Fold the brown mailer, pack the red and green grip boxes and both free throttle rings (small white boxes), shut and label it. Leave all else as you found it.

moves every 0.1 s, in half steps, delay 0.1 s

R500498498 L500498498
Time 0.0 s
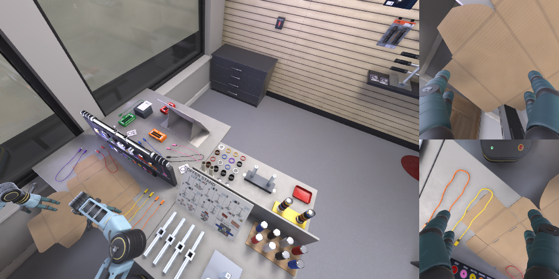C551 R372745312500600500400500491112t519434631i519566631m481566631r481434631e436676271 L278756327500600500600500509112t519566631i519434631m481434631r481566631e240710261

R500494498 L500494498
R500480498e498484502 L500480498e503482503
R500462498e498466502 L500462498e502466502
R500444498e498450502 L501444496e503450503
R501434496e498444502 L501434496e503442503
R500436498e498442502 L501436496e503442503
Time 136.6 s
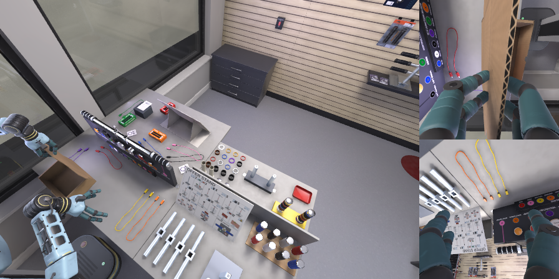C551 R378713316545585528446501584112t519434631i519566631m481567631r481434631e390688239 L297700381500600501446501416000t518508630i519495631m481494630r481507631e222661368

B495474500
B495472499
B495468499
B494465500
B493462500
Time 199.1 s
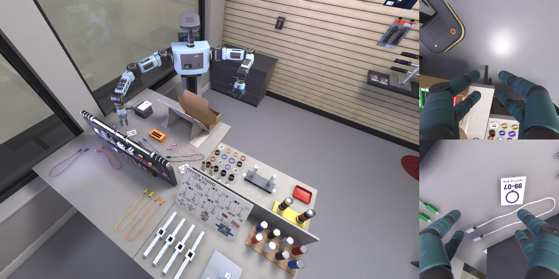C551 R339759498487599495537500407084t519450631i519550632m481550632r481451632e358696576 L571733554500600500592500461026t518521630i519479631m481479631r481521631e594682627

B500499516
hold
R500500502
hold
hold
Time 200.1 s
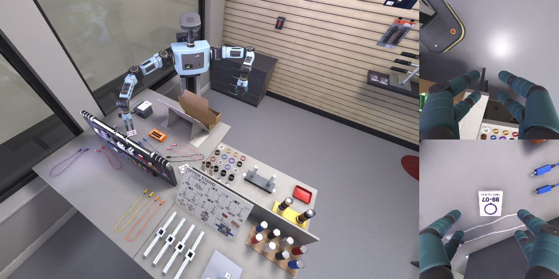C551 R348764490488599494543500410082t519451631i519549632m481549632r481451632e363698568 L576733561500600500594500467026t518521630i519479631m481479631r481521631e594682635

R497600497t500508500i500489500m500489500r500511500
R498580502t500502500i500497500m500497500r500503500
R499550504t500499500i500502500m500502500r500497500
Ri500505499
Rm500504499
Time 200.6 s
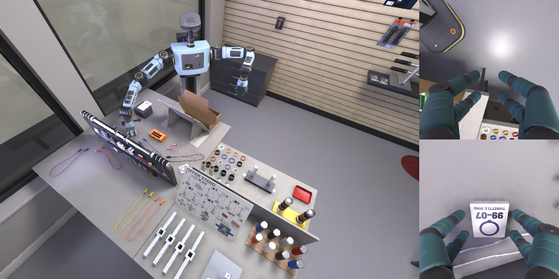C551 R347783489488599494544500410070t519456631i519542632m481542632r481458632e371706563 L576733561500600500594500467026t518521630i519479631m481479631r481521631e594682635

hold
Ri500501500
hold
R502498502
hold
R503498503
hold
R503498503
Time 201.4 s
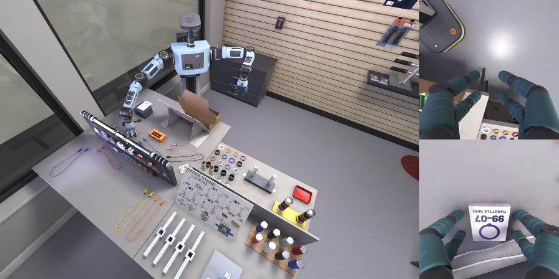C551 R347784489488599494544500410076t519454631i519547631m481546631r481453632e372707563 L576733561500600500594500467026t518521630i519479631m481479631r481521631e594682635

hold
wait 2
R500498502t500511500i500488500m500487500r500510499
R498498502
Rt500511500i500488500m500488500r500511500
Rt500512500i500488500m500488500r500512500
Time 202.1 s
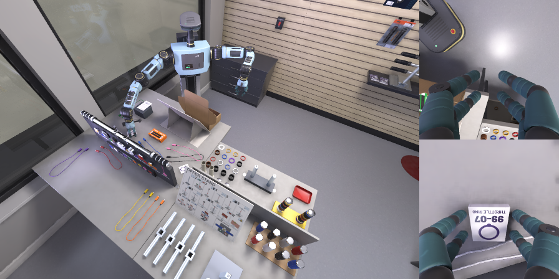C551 R348784489488599494544500410062t519461631i519540631m481538631r481459631e372707563 L576733561500600500594500467026t518521630i519479631m481479631r481521631e594682635

Rt500505500i500492500m500489500r500512500
Rt500501500i500498500m500499500r500501500
Rt500505499i500491499m500492499r500506499
Rt500510498i500485497m500486497r500513498
Rt500512497i500481496m500482496r500517496
R499496504
R499474504r500516497
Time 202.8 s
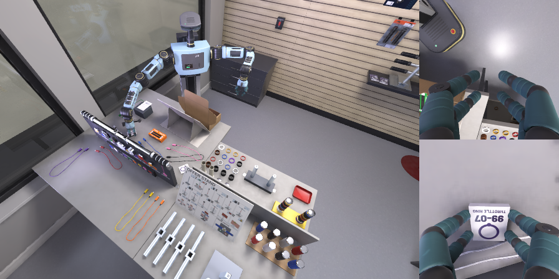C551 R347784488487599494544500410052t519466631i519535631m481532631r481466631e372707563 L576733561500600500594500467026t518521630i519479631m481479631r481521631e594682635

R501446504t500512498m500488497r500511498
R501406504t500511498i500481496m500493499r500506500
R508378512500498498500
R526380540501488496500
R548398572503478495500
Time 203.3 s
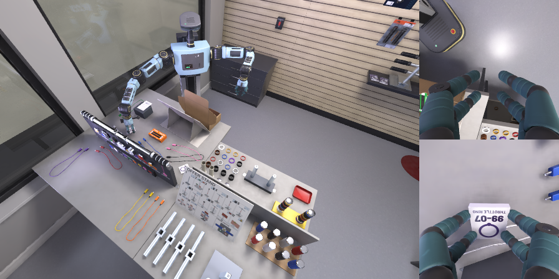C551 R348772489488599494544500410052t519466631i519534631m481526630r481472630e366702567 L576733560500600500594500467026t518521630i519479631m481479631r481521631e594682635

R567430600506468493500
R579454619508464491500
R585472629510460490500
R589478629511460488500
R591482630513460488500
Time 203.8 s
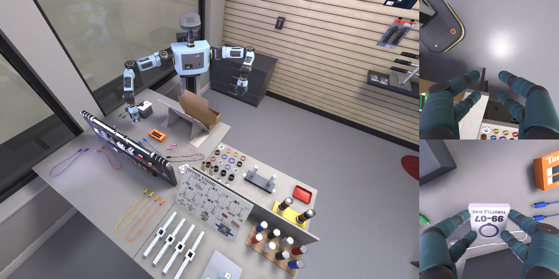C551 R360757506492600494561500421052t519466631i519534631m481526630r481472630e351692585 L576733561500600500594500467026t518521630i519479631m481479631r481521631e594682635

R593484630513464488500
R595488629517470489500
R596492627519478490500e487484544
R599496623520488492500e491494531
R599498621522494492500
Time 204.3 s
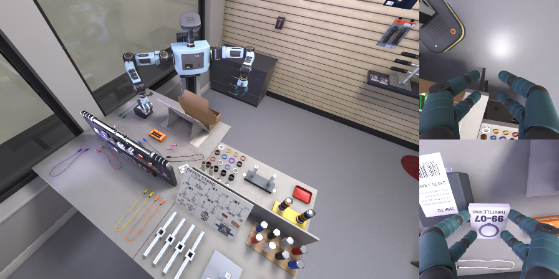C551 R379754532499600501578501437052t519466631i519534631m481526630r481472631e346685599 L576733561500600500594500467026t518521630i519479631m481479631r481521631e594682635

R604498618524498495500
R607500613525498497500
R618500601524500501500
R628500589523500505500
R638500572522498511500
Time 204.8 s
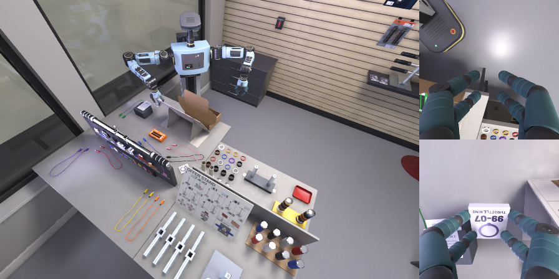C551 R400754554501599516579509440052t519466631i519534631m481526630r481472631e346686599 L576733561500600500594500467026t518521630i519479631m481479631r481521631e594682635

R644500561519498514500
R649500550509498514500e590568356
R651500540500498510500e611562362
R653498529487498505500e627552374
R654498518479498504500e637546386
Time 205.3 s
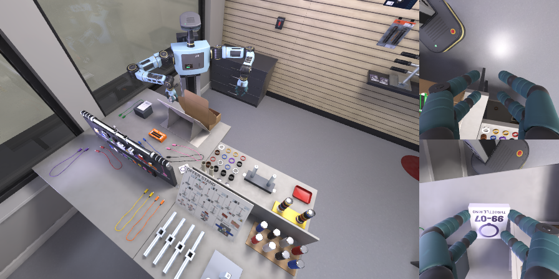C551 R428754566492596525578522442052t519466631i519534631m481526630r481472631e359698573 L576733560500600500594500467026t518521630i519479631m481479631r481521631e594682635

R652498496473500500500e644534402
R647498470472500498500e648520419
R641496444472500496500
R632496428472498496500
R628496419472498496500
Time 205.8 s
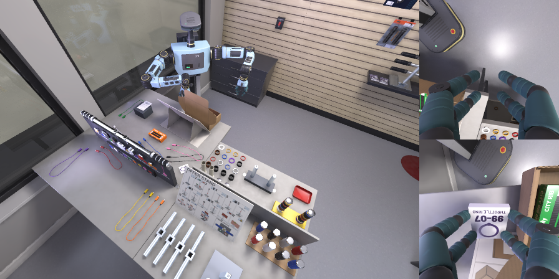C551 R458754563489599510578514440052t519466631i519534631m481526630r481472631e388705554 L576733561500600500594500467026t518521630i519479631m481479631r481521631e594682635

R622496416472498496500
R613496420474498497500
R597496431477498495500
R563498452
R532498474
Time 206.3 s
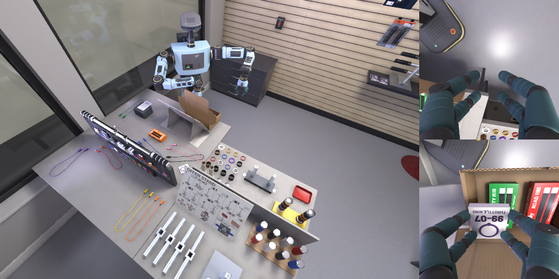C551 R482754547490599493579504439052t519466631i519534631m481526630r481472631e411703548 L576733561500600500594500467026t518521630i519479631m481479631r481521631e594682635

hold
hold
R498498500498500500500
hold
hold
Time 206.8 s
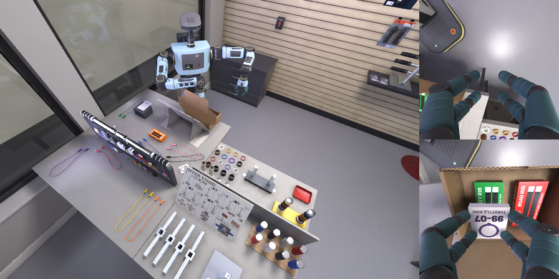C551 R486754544492599489580500439052t519466631i519534631m481526630r481472631e414703548 L576733561500600500594500467026t518521630i519479631m481479631r481521631e594682635

R498534500
R497568497
R496594499
R496596499e500536510
R496584499e502528509
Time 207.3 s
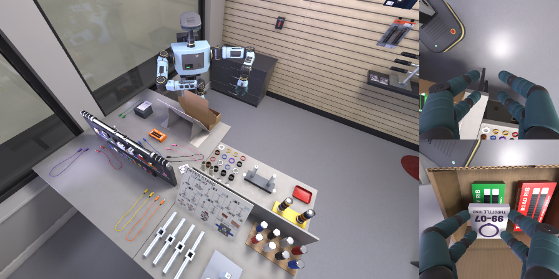C551 R486762543491599489579500439052t519466631i519534631m481526630r481472631e415706549 L576733561500600500594500467026t518521630i519479631m481479631r481521631e594682635

R496564501
R498540502
hold
R498506502
hold
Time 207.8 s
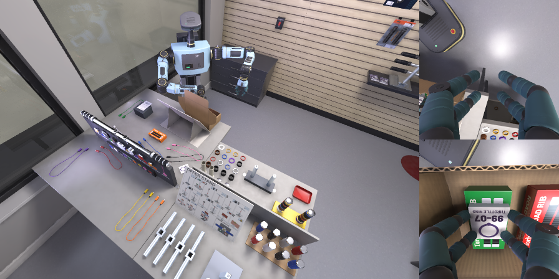C551 R486774543491599488579500439052t519466631i519534631m481526630r481472630e415710550 L576733561500600500594500467026t518521630i519479631m481479631r481521631e594682635

hold
R498502502t500506499i500491498m500497499r500503499 L515500507498480500500t500513500i500487500m500487500r500513500
R498500502t500501500i500501500m500500501r500500501 L529500516496458499500t500525500i500475500m500475500r500525500
Rt500498500i500502500m500502500r500498500 L544500526497440497500m500476500r500524500
Rt500496500i500504500m500504500r500495500 L551500529495432497500t500514500i500484500
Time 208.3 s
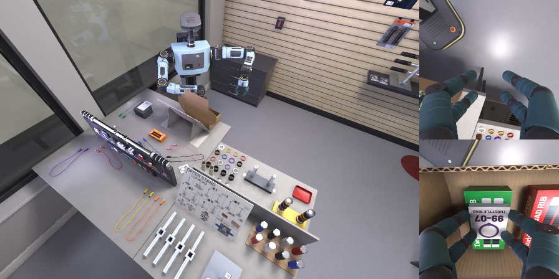C551 R486774543491599488580500439054t519465631i519535631m481526630r481472630e415710550 L578733562500600499597500475047t518532631i519469631m481470631r481530631e594683637

Rt500490500i500509500m500516500r500484500 L553500530495430497500
R498496502t500489500i500510500m500520500r500481500 L555500530495428497500
R498478502t500495500i500505500m500518500r500482500 L553500530495428497500
R499456504m500507500r500494500 L555500530495428497500
R498424508m500500501r500500501 L555500530495428497500
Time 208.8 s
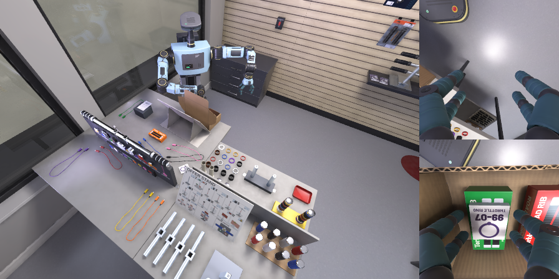C551 R486773543491599489580500439074t519455631i519544631m481543630r481456630e415710550 L589734567503600496597498523076t518546631i519454631m481454631r481546631e595685645

R495402515 L555500530495428497500
R486392538 L555500530495426497500
R479394559r500501500e490458490 L553500530495428497500
R474412574e490450490 L549500527495432497500
R472434574e490454492 L544500526494438499500
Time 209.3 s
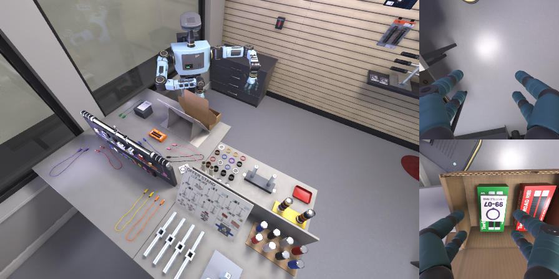C551 R485755548492599488580499439072t519456631i519544631m481544631r481456631e413704549 L601734573507600495573499568076t518546631i519454631m481454631r481546631e595687652

R478460555e495468495 L531500519496456499500
Re497484497
hold
hold
hold
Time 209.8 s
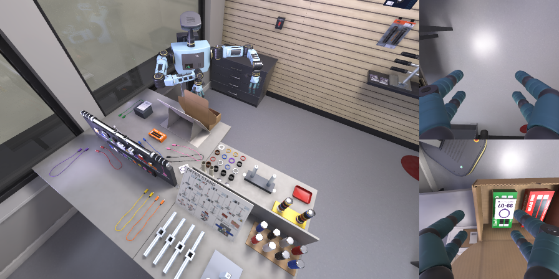C551 R482747557492599488580500439072t519456631i519544631m481543631r481456631e412698547 L607734576509599494551500586076t518546631i519454631m481454631r481546631e595687655

L498498502
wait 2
R496500501 L496498501
R493500503
L496496501
L496496501
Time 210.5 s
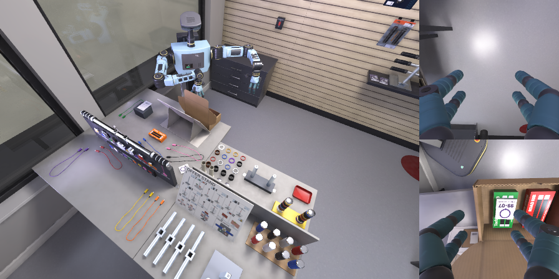C551 R481747557491599489580500439072t519456631i519544631m481543631r481456631e412698547 L607734576509599495551500586076t518546631i519454631m481454631r481546631e595687655

R498500502
hold
hold
B500501499
B500503496
B500507492
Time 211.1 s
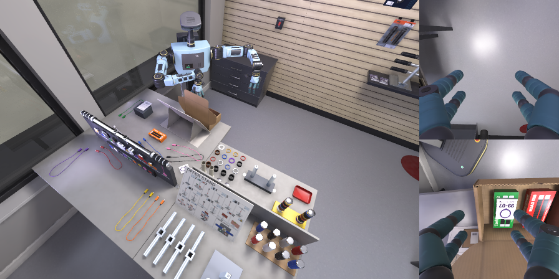C551 R481747558491599489579500439072t519456631i519544631m481543631r481456631e412698548 L607734575509599494551500586076t518546631i519454631m481454631r481546631e595687655

B499511488
B499514484
B499518480
B499522476
B499525472
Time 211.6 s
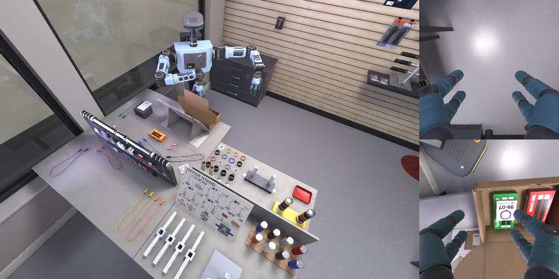C551 R483747559491599489576500435072t519456631i519544631m481543631r481456631e413698552 L610734570508599494556500583076t518546631i519454631m481454631r481546631e601687650

B499528468
B498531464
B498535460
B499538457
B499541453
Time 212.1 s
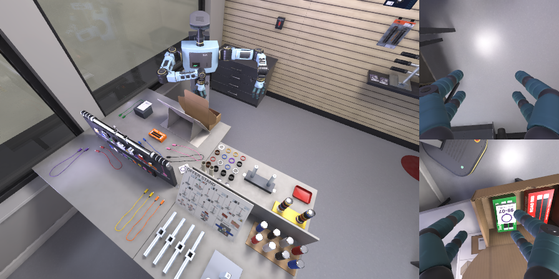C551 R487747562489599490566500425072t519456631i519544631m481543631r481456631e416698564 L614734556508599493567500575076t518546631i519454631m481454631r481546631e615687637

B499544450
B499546447
B499549444
B499552441
B499554438
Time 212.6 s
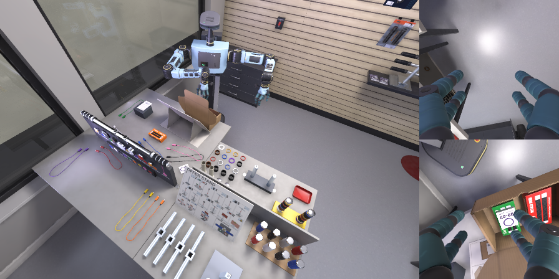C551 R494747565488599493550500414072t519456631i519544631m481543631r481456631e425698580 L617734534506599492580500560076t518546631i519454631m481454631r481546631e634687614

B499556436
B499558434
B499560432
B500561430
B500563428
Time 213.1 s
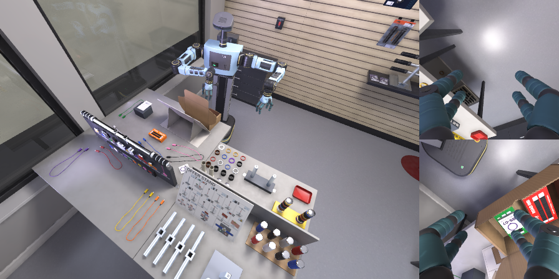C551 R503747567486599496528500404072t519456631i519544631m481543631r481456631e439698599 L615734507504599490592500539076t518546631i519454631m481454631r481546631e651687581

B500564427
B499566425
B499566424
B500567424
B500568424
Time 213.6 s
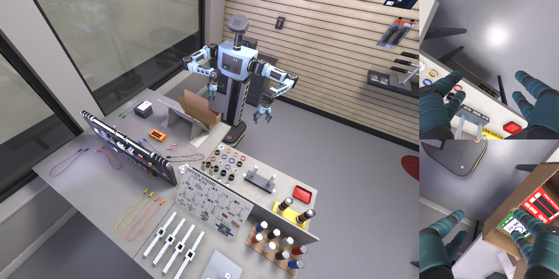C551 R514747566486599500500500400072t519456631i519544631m481543631r481456631e461698614 L605734478501599490599500512076t518546631i519454631m481454631r481546631e660687539

B500568423
B500568422
B500568422
B500567423
B500567424
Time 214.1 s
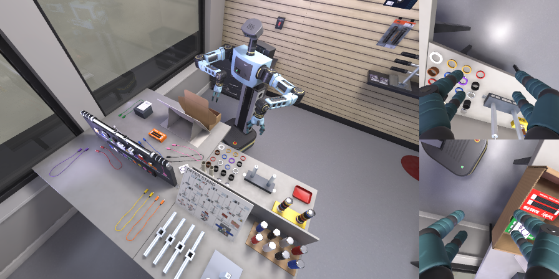C551 R524747562486599504471500404072t519456631i519544631m481543631r481456631e488698624 L586734451498599490598500482076t518546631i519454631m481454631r481546631e656687495

B500566425
B499565425
B499564426
B499563428
B500562430
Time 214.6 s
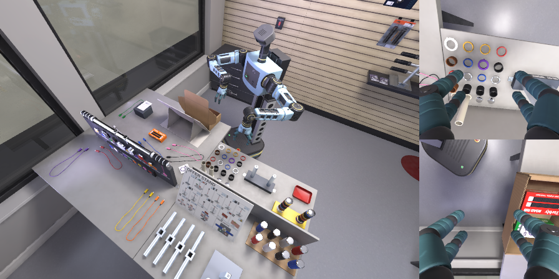C551 R533747556488599508446500416072t519456631i519544631m481543631r481456631e515698625 L561734432495599491590500456076t518546631i519454631m481454631r481546631e641687454

B500560432
B499558434
B499556436
B499554438
B499552441
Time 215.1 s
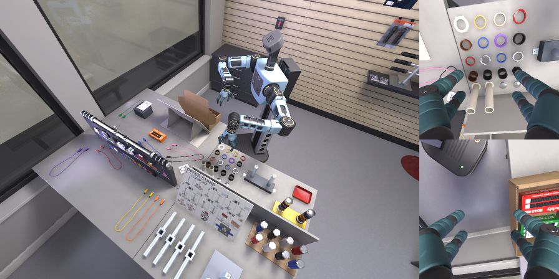C551 R539747549490599511427500432072t519456631i519544631m481543631r481456631e539698620 L535734422493599492576500435076t518546631i519454631m481454631r481546631e618687423

B499549444
B499546447
B499544450
B499541453
B499538457
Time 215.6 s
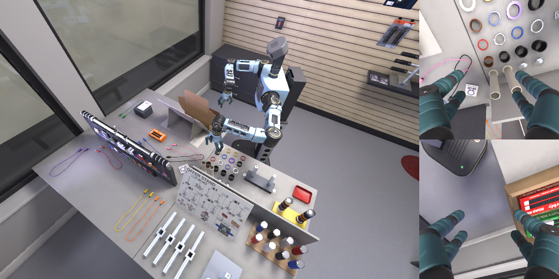C551 R542747542493599512414500448072t519456631i519544631m481543631r481456631e557698611 L513734418492599494561500421076t518546631i519454631m481454631r481546631e593687402

B498535460
B498532464
B499528468
B499525472
B499521475
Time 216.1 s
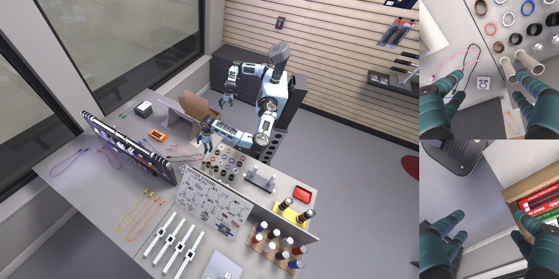C551 R544747536494599513408500460072t519456631i519544631m481543631r481456631e568698603 L498734418491599495550500413076t518546631i519454631m481454631r481546631e574687391

B499518479
B499514484
B499511488
B500507492
hold
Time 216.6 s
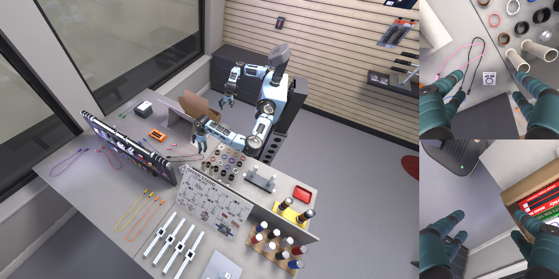C551 R544747534495599514406500467072t519456631i519544631m481543631r481456631e574698598 L491734419491599496544500410076t518546631i519454631m481454631r481546631e564687386

hold
hold
hold
hold
hold
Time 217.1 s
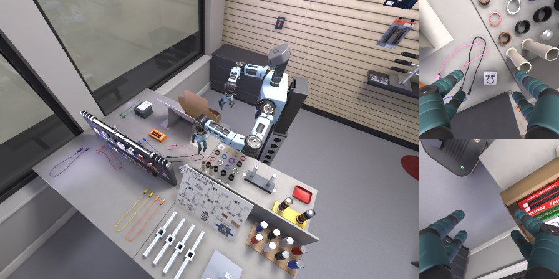C551 R544747534495599513406500467072t519456631i519544631m481543631r481456631e574698598 L490734419491599496544500410076t518546631i519454631m481454631r481546631e563687386

hold
hold
L475508493501500496500
L444520484503502495500
L412534473504502491500
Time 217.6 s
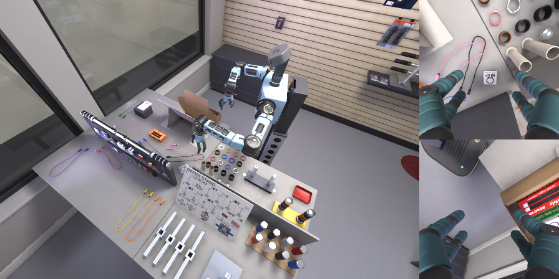C551 R544747534495599514406500467072t519456631i519544631m481543631r481456631e574698598 L488735418492600496544500410076t518546631i519454631m481454631r481546631e562687386

L396546468504502489500
L398564462504502489500
L410582460504502493500
L433600459
L455612460500500500500
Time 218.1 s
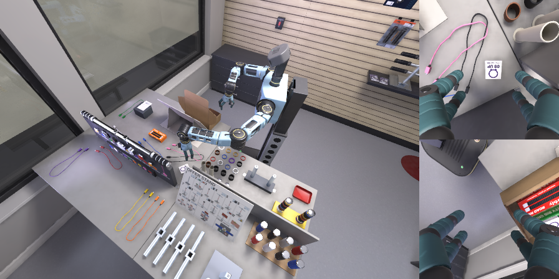C551 R544747534495599514406500467072t519456631i519544631m481543631r481456631e574698598 L469747412500600500542500409076t518546631i519454631m481454631r481546631e546686397

L473608464
L484594470
L494564482
hold
hold
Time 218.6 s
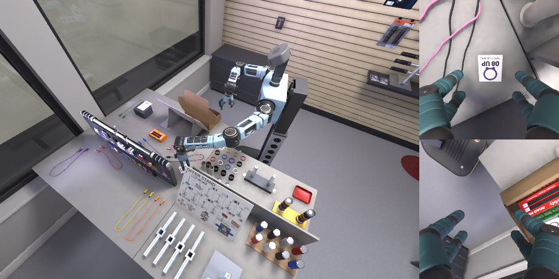C551 R544747534495599514406500467072t519456631i519544631m481543631r481456631e574698598 L464766405501600500542500409076t518546631i519454631m481454631r481546631e539693406

hold
L502498500
hold
hold
hold
R502500537498482498500t500513500i500488500m500488500r500512500 L504526501
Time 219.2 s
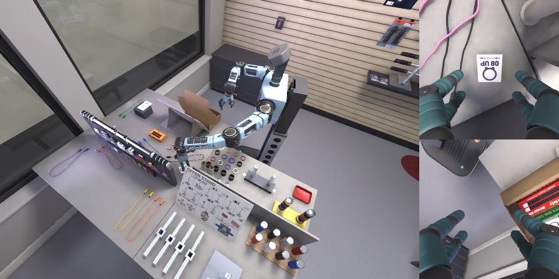C551 R544747534495599514406500467072t519456631i519544631m481543631r481456631e574698598 L463767405500600500542500409076t518546631i519454631m481454631r481546631e539694406

R500500578497464497500 L504554501e487518522
R497502618493446494500t500512500i500488500m500489500r500512500 L506574501500498500500
R497502640491436492500t500502500i500497500m500497500r500503500 L506576501
R497502651491430492500t500506499i500491498m500491498r500509498 L504568501
R495502646493432492500t500502500i500497500m500497500r500503500 L504558499
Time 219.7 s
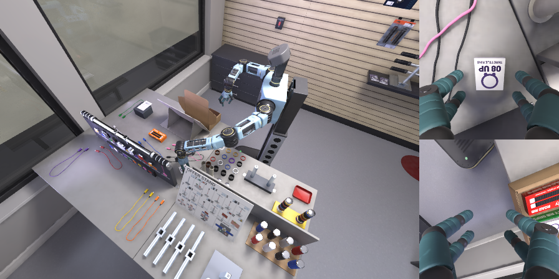C551 R543747549495599509417501445048t519469631i519533631m481532631r481468631e584697610 L464777405500600500543500410076t518546631i519454631m481454631r481546631e537698409

R498500606497450495500t500506499i500491498m500491498r500509498 L504538499
R501500562t500502500i500497500m500497500r500503500
Rt500499501i500501501m500501501r500499501 L502506500
Ri500503501m500503501
hold
